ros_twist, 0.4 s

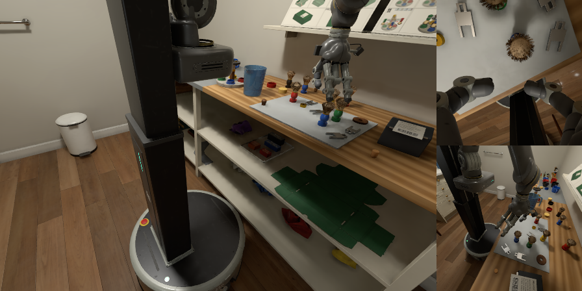R 496 -197 998, 0 0 -100, -54 -84 -1, 41, tips 0 -33 158, 30 124 157, 0 31 160, -30 125 157. Base. Camera -251 -608 1226, 47 69 -55, 84 -55 3

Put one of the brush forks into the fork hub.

twist: {linear: {x: -0.024, y: -0.249, z: -0.027}, angular: {x: 0.01, y: 0.01, z: -0.56}}
gripper: {position: 0.040}
thumb: {thumb_x: 0.000, thumb_y: 0.000, thumb_z: 0.000}
index: {index_x: 0.000, index_y: 0.000, index_z: 0.000}
middle: {middle_x: 0.000, middle_y: 0.000, middle_z: 0.000}
ring: {ring_x: 0.000, ring_y: 0.000, ring_z: 0.000}
cmd_vel: {linear: {x: 0.000, y: 0.000}, angular: {z: 0.000}}
